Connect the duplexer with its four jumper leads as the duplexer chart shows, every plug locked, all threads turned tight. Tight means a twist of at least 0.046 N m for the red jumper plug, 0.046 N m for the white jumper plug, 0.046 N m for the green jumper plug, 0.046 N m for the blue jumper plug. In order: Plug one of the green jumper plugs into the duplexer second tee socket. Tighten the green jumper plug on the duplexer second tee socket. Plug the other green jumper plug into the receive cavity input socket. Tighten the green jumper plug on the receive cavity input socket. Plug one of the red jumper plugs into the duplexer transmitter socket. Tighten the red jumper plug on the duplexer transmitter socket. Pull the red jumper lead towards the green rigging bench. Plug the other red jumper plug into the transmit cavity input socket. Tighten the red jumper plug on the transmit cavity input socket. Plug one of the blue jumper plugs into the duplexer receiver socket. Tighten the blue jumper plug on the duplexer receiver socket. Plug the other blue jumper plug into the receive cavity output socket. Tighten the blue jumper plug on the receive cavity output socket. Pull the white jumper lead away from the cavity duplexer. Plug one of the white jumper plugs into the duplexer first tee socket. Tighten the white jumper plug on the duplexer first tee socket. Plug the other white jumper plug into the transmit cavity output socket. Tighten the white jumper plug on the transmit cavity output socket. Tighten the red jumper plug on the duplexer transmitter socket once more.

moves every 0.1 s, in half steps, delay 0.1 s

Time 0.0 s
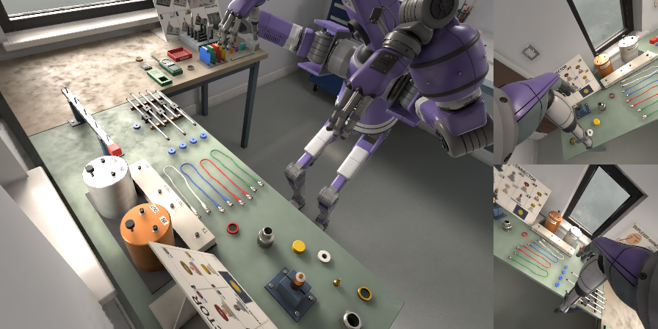C546 R509586456500600500429500429096t515488623i521606624m504606625r487607622e510592523 L566581366500600500571500571096t515512623i521394624m504394625r487393622e634585367

hold
B504501497
B513505489
B525510479
B538514469
B548516461
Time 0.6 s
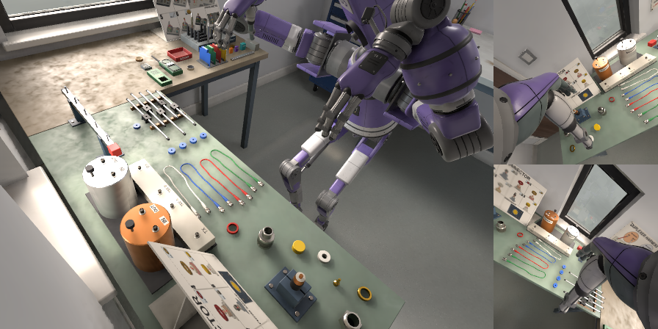C546 R504586454500600500425500434096t515488623i521606624m504606625r487607622e508592520 L554580361500600500575500567096t515512623i521394624m504394625r487393622e622585358

B554518456
B556519453
B556519453
B554518455
B550517459
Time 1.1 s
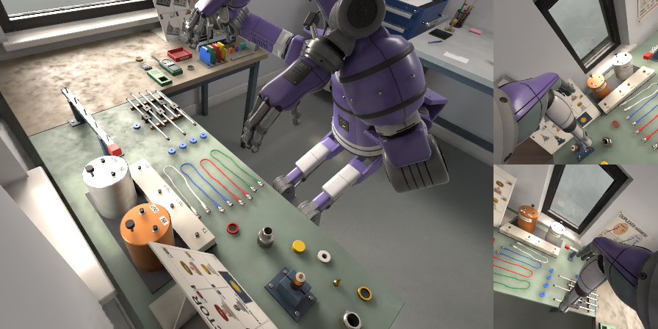C546 R483586449500600500415500448096t515488623i521606624m504606625r487607622e500592514 L517581349500600500585500553096t515512623i521394624m504394625r487393622e584585334

B540514466
B529510476
B517506486
hold
hold
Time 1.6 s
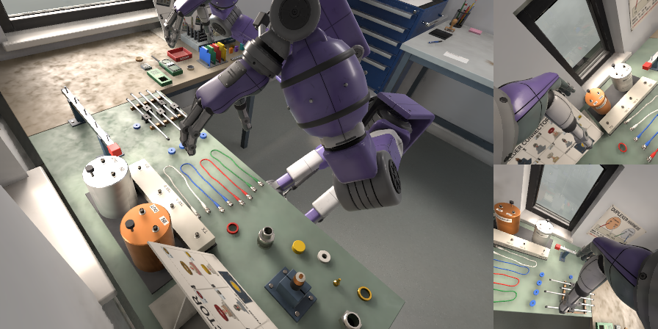C546 R473586448500600500411500455096t515488623i521606624m504606625r487607622e495592512 L499581345500600500589500545096t515512623i521394624m504394625r487393622e565585326

hold
hold
hold
hold
hold
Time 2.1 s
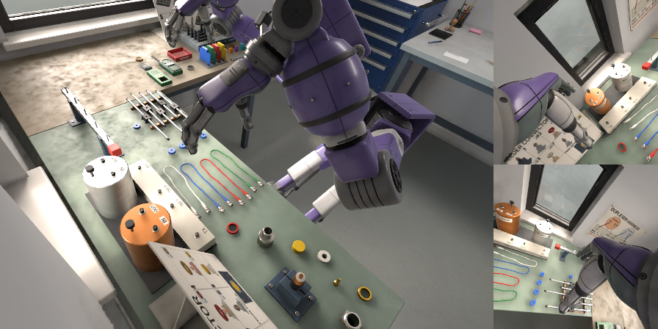C546 R474586449500600500411500455096t515488623i521606624m504606625r487607622e496592512 L500581346500600500589500546096t515512623i521394624m504394625r487393622e565585326

hold
Li499500500m500504500
Li498500500m500524497r500516501
Li496500500m501551480r500543492
Li495500500m502555456r502563465
Lm502535456r503549448
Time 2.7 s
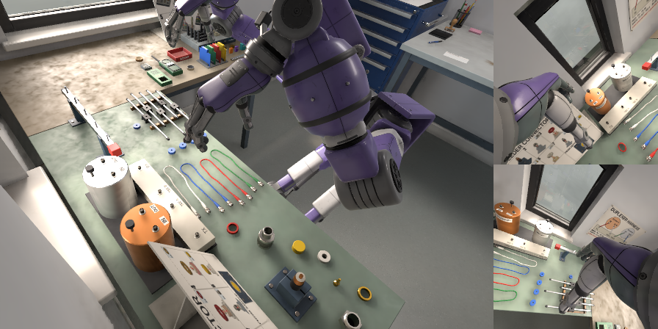C546 R474586449500600500411500455096t515488623i521606624m504606625r487607622e496592512 L500581346500600500589500546078t515512623i517394624m505443606r488437613e565585326

Lm501513472r502523457
Lr501504479
Lm500501495r500501493
R498502502 L500502500t500499500i500502500r500500495
R484526509492492497500e518516536 L510528510494498497500t500493501i500507501e516504489
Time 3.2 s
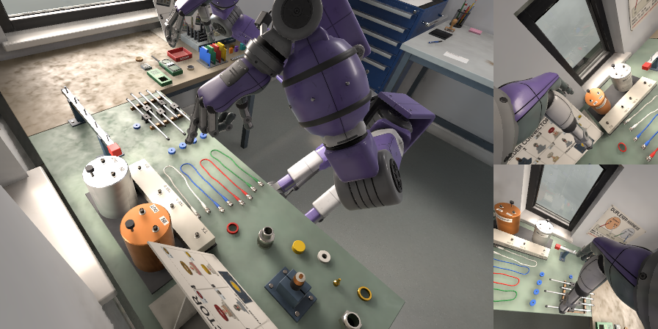C546 R474586449500600500411500454096t515488623i521606624m504606625r487607622e496592512 L500581346500600500589500546071t515512623i515396624m506456576r490461569e565585326

R468556520485484491500e536538568 L520564522489494494500t500488501i500512500r500499498e537500478
R465562524483482491500 L529586532485492491500t500486500i500508499e541496479
R472548519487486494500 L532594534485492491500t500487495e533492486
R484530511493492495500 L533598532485490491500t500488488i500506490e526488491
R493514505496496497500 L531596530486490489500t500488484i500511483e517482497
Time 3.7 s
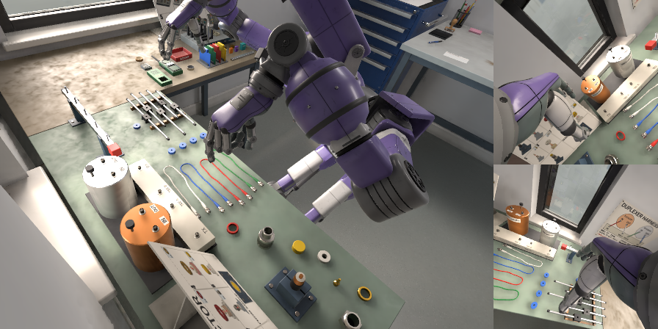C546 R467598453507599490417500444096t515488623i521606624m504606625r487607622e503599524 L507601352506599488586501551046t515494622i515410625m506456574r490460566e573584322

R496506501498498500500 L531592532488492490500t501490487i501511484e503480507
L529590532488492490500t501488493i501510491e488486512
L529588530488492490500t501490497i501510497e475494516
R500500500 L527586529488492490500t501495499i501507499e465492522
L527584529488492490500i501505500e461490525
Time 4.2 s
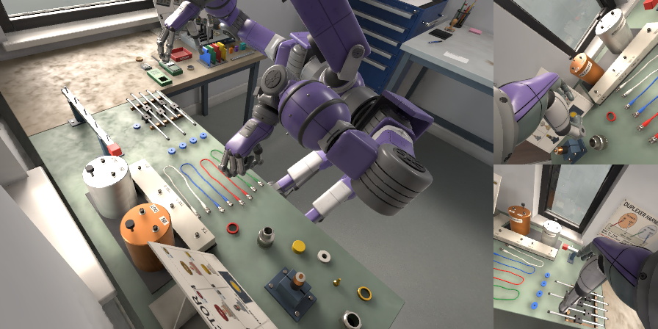C546 R467600453508599489418500443096t515488623i521606624m504606625r487607622e504600526 L516626360517596476581500558020t517477607i517428608m506456574r490460566e572581323

L527584529488492490500t500501500i501504500e453492532
L527580529488494490500t499500500i500503500e450488538
L527580529488494490500t500497500e445488545
L525578527490492490500t501496500e441496552
L524576527490492490500t500498499i500503499e439508554
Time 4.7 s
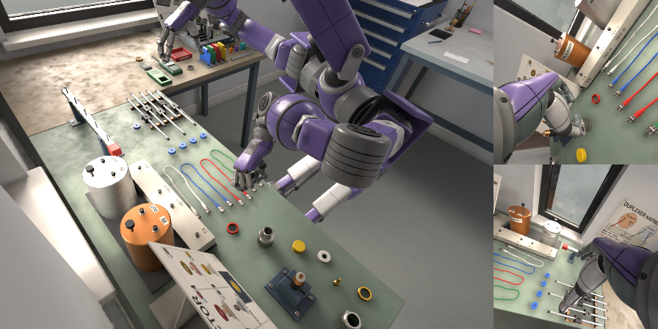C546 R467600453508599489418500443096t515488623i521606624m504606625r487607622e504600526 L525651368529589465577500564015t517475607i517433608m506456574r490460566e556578337

L524574527490494490500t500500499i500501500e438516558
L522570524492494490500t500499500i500502500e445526553
L519558520493494493500t500495499i500504499m500500498r500500498
L516546515495496495500t500500501i500499500m500501500r500500501
L508528510497498495500t500500501m500500501r500500501
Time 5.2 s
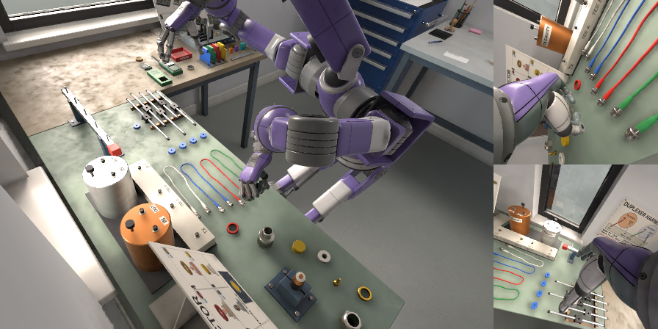C546 R467600453508599489418500443096t515488623i521606624m504606625r487607622e504600526 L530667373537584460573500568011t517472606i518436607m506456573r490460565e544584348

L503514505t500501501m500500501r500500501
L502504502
L502502500500500500500
hold
hold
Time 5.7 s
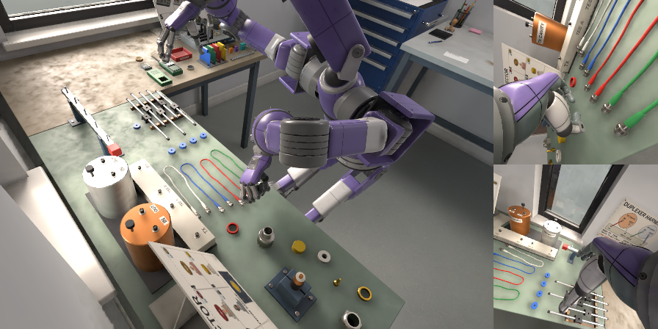C546 R467600453508599489418500443096t515488623i521606624m504606625r487607622e504600526 L531670374538583459573500569012t517472607i517433607m506456574r490460566e541587350

hold
L498512500
L496526499
L494534499
L492534501
L488524508
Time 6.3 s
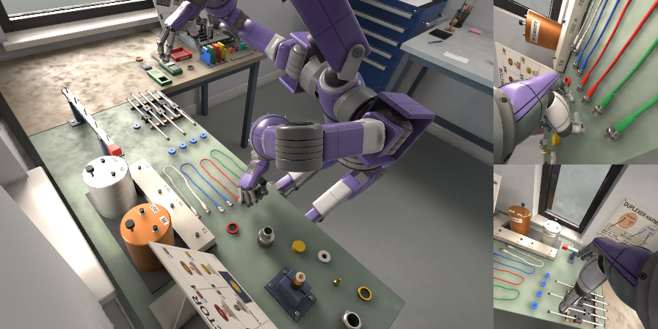C546 R467600453508599489418500443096t515488623i521606624m504606625r487607622e504600526 L530677374539583459573500569012t517472607i517433607m506456574r490460566e539592351

L483514515
L485506516
L487504514
L490506508
L495506505t501501500i500500501
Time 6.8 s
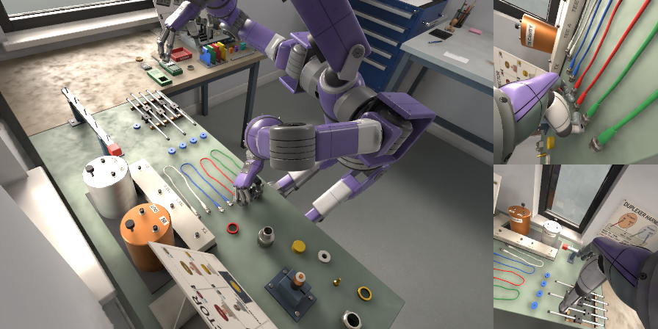C546 R467600453508599489418500443096t515488623i521606624m504606625r487607622e504600526 L526678377538583459573500569012t516472606i517434607m506456574r490460566e537594354

hold
L500506502t502501500
hold
L500506502
Li500500502
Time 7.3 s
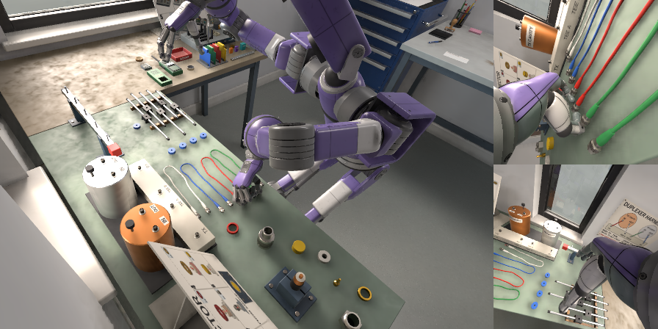C546 R467600453508599489418500443096t515488623i521606624m504606625r487607622e504600526 L526678378538583459573501569013t517473606i517434607m506456574r490460566e537595355

Lt502501501
L500506502
hold
hold
Lt500498501i500503501
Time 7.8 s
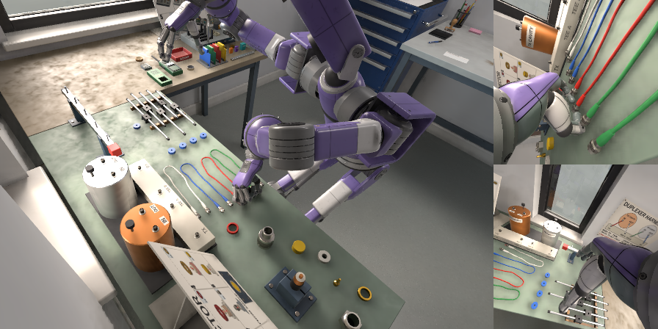C546 R467600453508599489418500443096t515488623i521606624m504606625r487607622e504600526 L526678378538583459573501569013t518473606i517434608m506457574r490460566e537594355

L500504502t500495500i500505500
L500502502i501505500
L502502500i501505500
Lt500498500i501505500
Li500505500
